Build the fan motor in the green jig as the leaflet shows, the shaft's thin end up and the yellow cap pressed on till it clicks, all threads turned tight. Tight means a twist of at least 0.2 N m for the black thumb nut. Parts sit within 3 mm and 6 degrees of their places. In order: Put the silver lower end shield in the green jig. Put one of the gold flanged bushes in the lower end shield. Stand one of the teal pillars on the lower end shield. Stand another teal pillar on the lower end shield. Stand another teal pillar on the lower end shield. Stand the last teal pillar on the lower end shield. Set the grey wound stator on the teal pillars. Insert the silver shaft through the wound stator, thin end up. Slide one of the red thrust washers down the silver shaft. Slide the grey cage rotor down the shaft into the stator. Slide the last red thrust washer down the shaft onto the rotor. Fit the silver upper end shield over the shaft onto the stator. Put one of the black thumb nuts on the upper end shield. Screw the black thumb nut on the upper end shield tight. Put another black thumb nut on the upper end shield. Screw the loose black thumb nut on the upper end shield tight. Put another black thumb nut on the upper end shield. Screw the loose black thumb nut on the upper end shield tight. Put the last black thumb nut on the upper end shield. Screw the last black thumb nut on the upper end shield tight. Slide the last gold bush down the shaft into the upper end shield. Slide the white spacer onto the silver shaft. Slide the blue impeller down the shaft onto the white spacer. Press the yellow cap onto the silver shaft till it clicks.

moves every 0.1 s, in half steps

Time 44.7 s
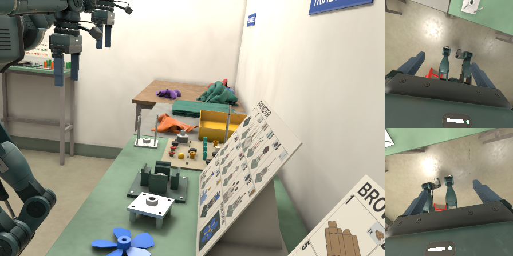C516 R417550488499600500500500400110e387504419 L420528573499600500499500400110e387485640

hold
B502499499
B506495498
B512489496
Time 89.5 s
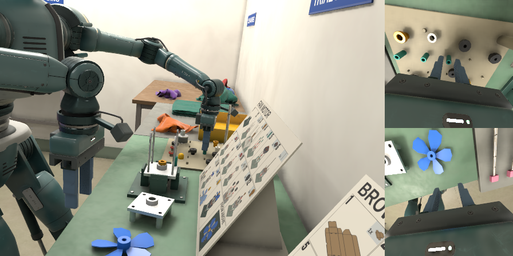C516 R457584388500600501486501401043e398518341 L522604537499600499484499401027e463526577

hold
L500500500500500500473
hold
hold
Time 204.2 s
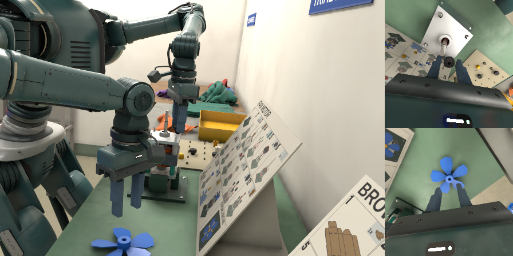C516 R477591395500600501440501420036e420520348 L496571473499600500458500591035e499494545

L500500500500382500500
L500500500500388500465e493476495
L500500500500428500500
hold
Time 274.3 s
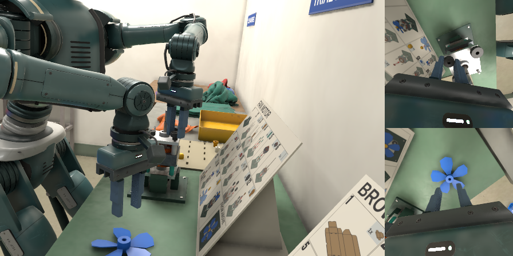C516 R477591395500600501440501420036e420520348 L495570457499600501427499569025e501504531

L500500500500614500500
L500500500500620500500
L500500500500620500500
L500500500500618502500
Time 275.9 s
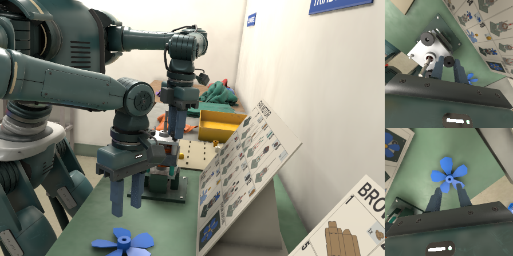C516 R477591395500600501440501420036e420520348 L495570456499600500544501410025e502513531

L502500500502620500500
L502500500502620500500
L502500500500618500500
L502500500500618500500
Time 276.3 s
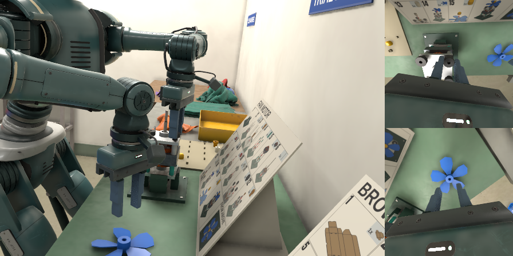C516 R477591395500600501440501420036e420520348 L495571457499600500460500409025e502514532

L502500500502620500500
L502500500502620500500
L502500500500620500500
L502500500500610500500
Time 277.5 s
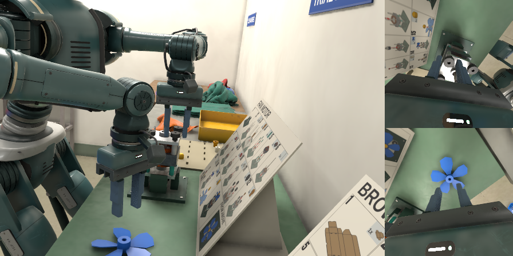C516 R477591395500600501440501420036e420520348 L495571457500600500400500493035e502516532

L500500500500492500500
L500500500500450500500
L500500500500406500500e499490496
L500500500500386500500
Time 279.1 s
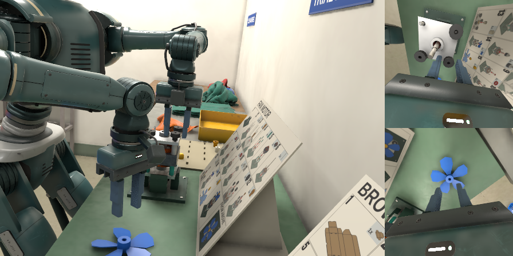C516 R477591395500600501440501420036e420521348 L495571457499600501599501490035e502512531

L500500500500380500500
L500500500500380498500
L500502500500382498500
L500500500500382500500
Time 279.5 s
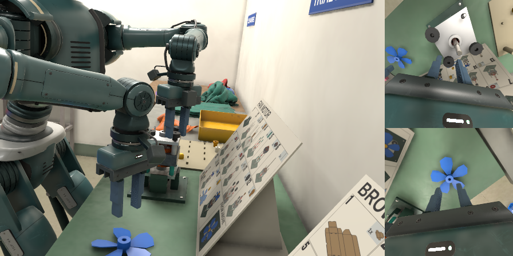C516 R477591395500600501440501420036e420520348 L495571457499600500572500570035e502509531

L500500500500380500500
L500500500500380500500
L500500500500380500500
L500498500500382500500e497482495
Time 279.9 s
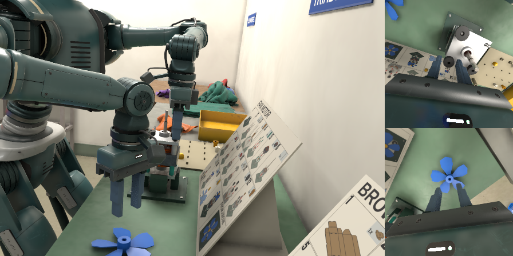C516 R477591395500600501440501420036e420520348 L495571457499600500481500598035e502508531

L500498500500380500500
L500500500500380500500
L498500500500388500465
L500500500502430500500
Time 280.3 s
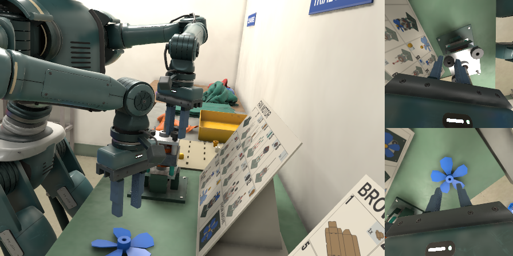C516 R477591395500600501440501420036e420520348 L495570457499600500415499553026e501504531

L500500500500474500500
L500500500500496500500
L500500500500508500500
L500500500500548500500
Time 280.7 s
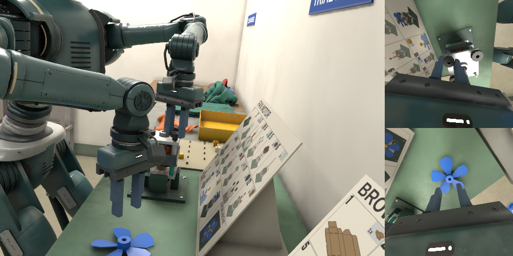C516 R477591395500600501440501420036e420520348 L495570457499600500416499555025e501504531

L500500500500592500500
L500500500500614500500
L500500500500620500500
L500500500500620500500
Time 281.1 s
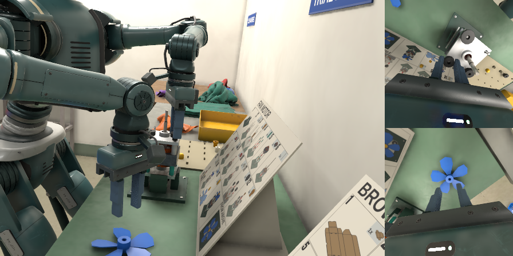C516 R477591395500600501440501420036e420520348 L495570457499600500484500599025e501506531

L500502500500620500500
L500500500500620500500
L500500500500618500500
L500502500500620502500
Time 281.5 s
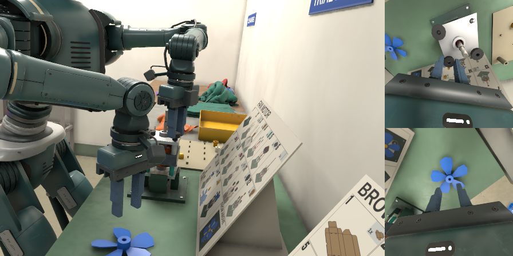C516 R477591395500600501440501420036e420520348 L495571457499600500565500576025e502509531

L500502500500620502500
L500502500500620500500
L500502500500620500500
L500502500500618500500
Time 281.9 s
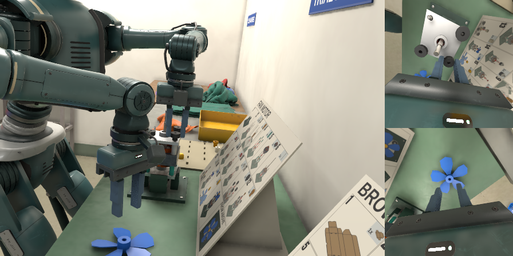C516 R477591395500600501440501420036e420520348 L495571457499600500600501509025e502511531

L500502500500620502500
L500502500500620502500
L500502500500618502500
L500502500500618500500
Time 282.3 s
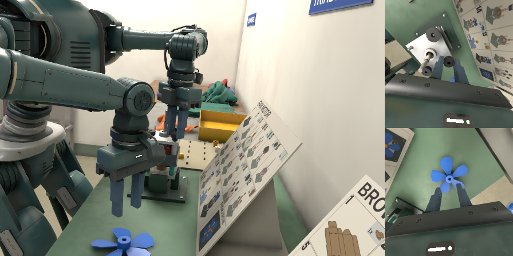C516 R477591395500600501440501420036e420520348 L495571457499600500563501423025e502513531

L500502500500620500500
L500502500502620502500
L500502500502620500500
L500502500500620500500
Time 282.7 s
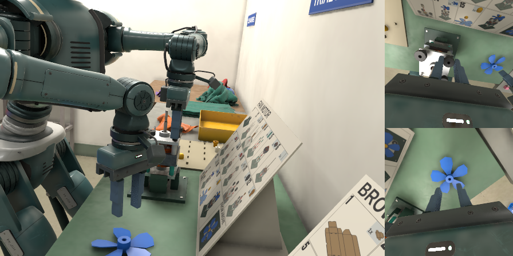C516 R477591395500600501440501420036e420520348 L495571457499600501481501402025e502514531

L502502500500620500500
L502502500500620500500
L500502500500620500500
L500502500500620500500
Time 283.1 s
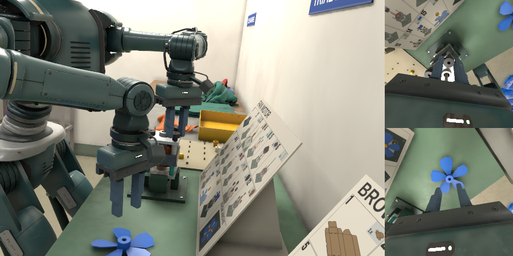C516 R477591395500600501440501420036e420520348 L495571457500600500418500443025e502515531

L500502500502612502500
L500502500502572500500
L500502500500528500500
hold
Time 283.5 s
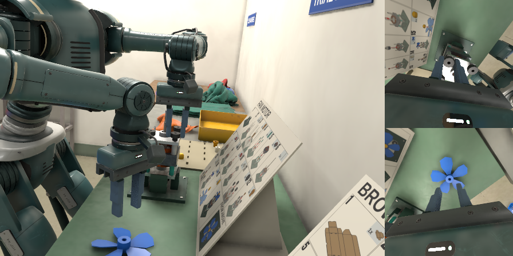C516 R477591395500600501440501420036e420520348 L495571457500600501400500493025e502516531

hold
L500500500500498500510
L500500500500498500509
hold
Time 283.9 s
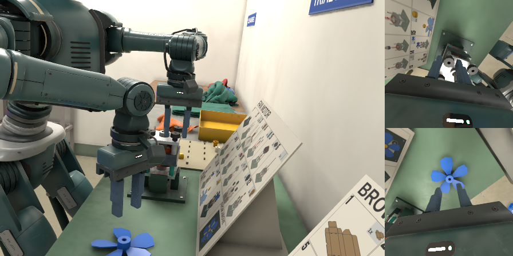C516 R477591395500600501440501420036e420520348 L495571457499600501400500492034e502516531

hold
L500500500500492500500
L500500500500452500500
L500500500500408500500
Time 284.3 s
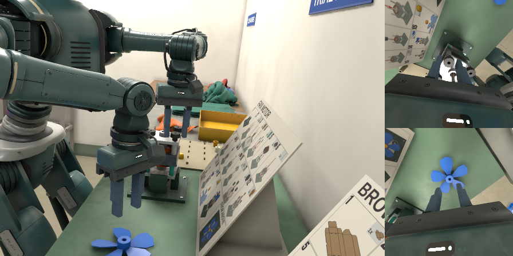C516 R477591395500600501440501420036e420520348 L495571457499600501405500469034e502516531

L500500500500386500500e500488502
L500500500500382500500
L502500500500380498500
L500500500500380498500
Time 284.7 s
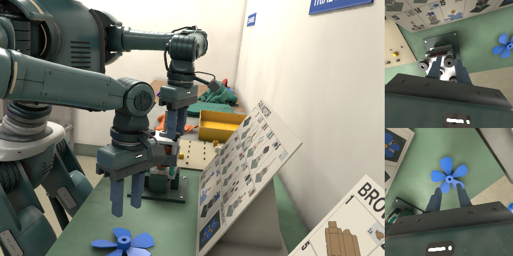C516 R477591395500600501440501420036e420520348 L495571457499600501452501412034e502514531

L500500500500380500500
L500500500500380500500
L500500500500380500500
L500500500500380500500
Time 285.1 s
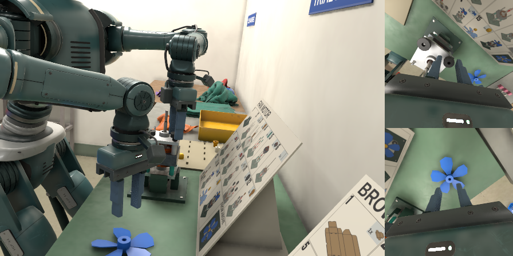C516 R477591395500600501440501420036e420520348 L495571457499600501537501407034e502513531

L500500500500382500500
L500500500500380498500
L500500500500380498500
L500500500500380500500e498486498
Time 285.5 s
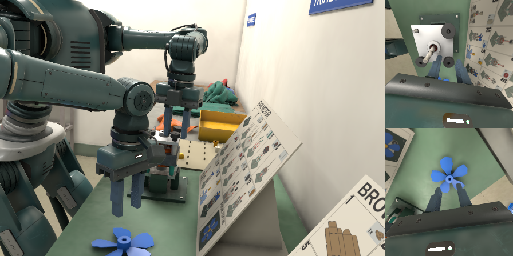C516 R477591395500600501440501420036e420520348 L495571457499600501598501479034e502512531

L500500500500380500500
L500500500500380498500
L500500500500382498500
L500500498500380500500
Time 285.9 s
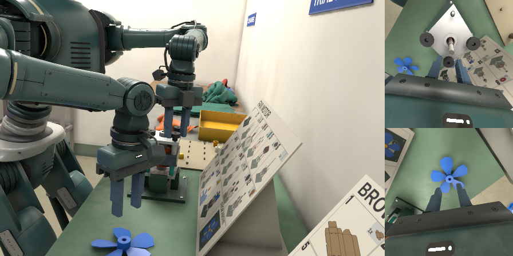C516 R477591395500600501440501420036e420520348 L495571457499600501579500562034e502510531

L500500498500380500500
L500500500500380500500
L500500502500382500500
L500500500500382500500
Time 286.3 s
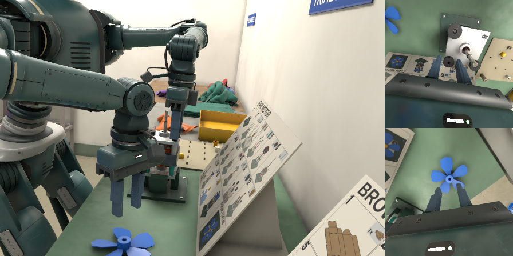C516 R477591395500600501440501420036e420520348 L495571457499600500503500600034e502508531

L500500500500382498500
L500500500500380498500
L500500500500380500500
L500500500500388500466
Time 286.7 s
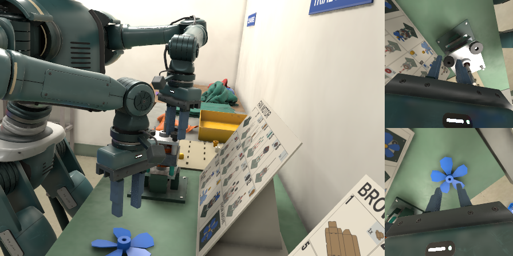C516 R477591395500600501440501420036e420520348 L495571457499600500425499567034e501506531

L500498500500428500500e498486500
hold
hold
L500500500500508500500
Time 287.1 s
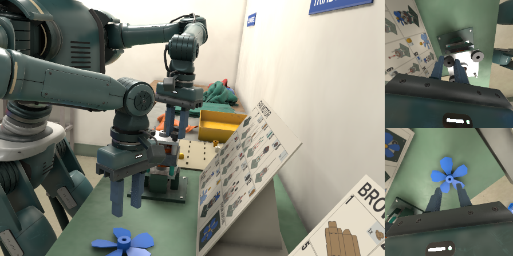C516 R477591395500600501440501420036e420520348 L495571457499600500413499550025e501504531

L500500500500548500500
L500500500500592500500
L500500500500614500500
L500500500500620500500
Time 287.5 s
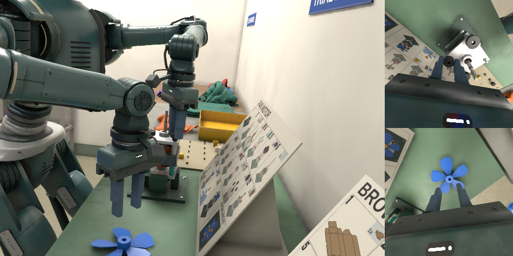C516 R477591395500600501440501420036e420520348 L495571457500600500462500592025e501506531

L500500500500620500500
L500500500500620500500
L500500500500620500500
L500500500500620500500
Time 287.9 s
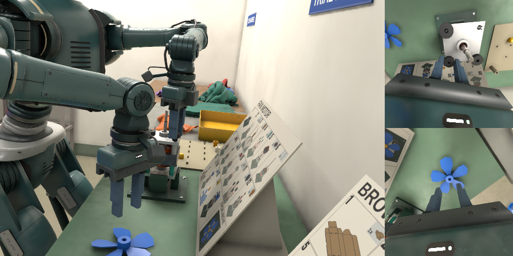C516 R477591395500600501440501420036e420520348 L495571456499600500547500588025e502509531

L500500500502618500500
L500500502502620500500
L500500502500620502500
L500500502500620502500
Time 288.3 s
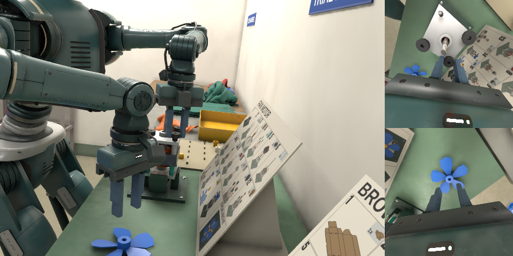C516 R477591395500600501440501420036e420520348 L495571456499600500598501520025e502511531

L500500502500620500500
L500500502500620500500
L500500502502620500500
L500500502502618500500
